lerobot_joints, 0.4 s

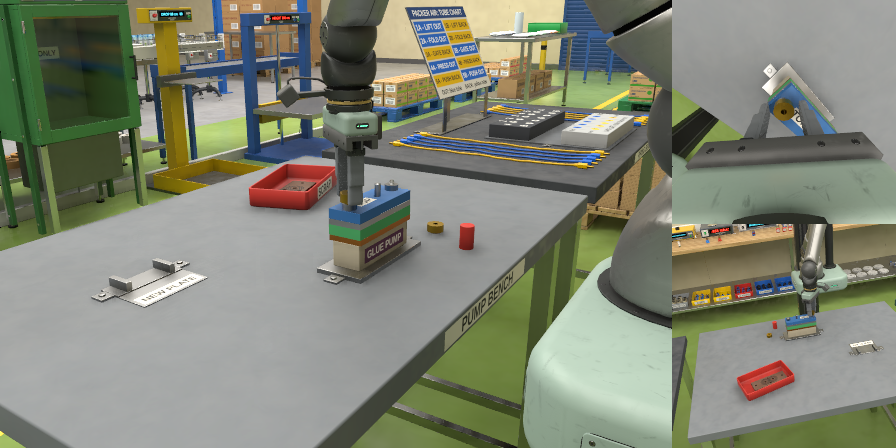R joints -12 32 -32 112 24 43 94, 500 -114 126, 0 0 -100, 79 -62 0, 42. Torso joints 582. Base. Camera 6 637 383, 54 -78 -32, -83 -56 -1
{"j1.pos": -11.6, "j2.pos": 31.8, "j3.pos": -32.1, "j4.pos": 111.6, "j5.pos": 24.3, "j6.pos": 43.3, "j7.pos": 93.5, "grip.pos": 38, "t1.pos": 581.8, "forward.pos": 0.0, "left.pos": 0.0, "turn_left.pos": 0.0}

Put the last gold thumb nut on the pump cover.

{"j1.pos": -4.7, "j2.pos": 29.1, "j3.pos": -29.3, "j4.pos": 109.5, "j5.pos": 19.4, "j6.pos": 46.2, "j7.pos": 75.2, "grip.pos": 38, "t1.pos": 581.8, "forward.pos": 0.0, "left.pos": -0.1, "turn_left.pos": 0.0}
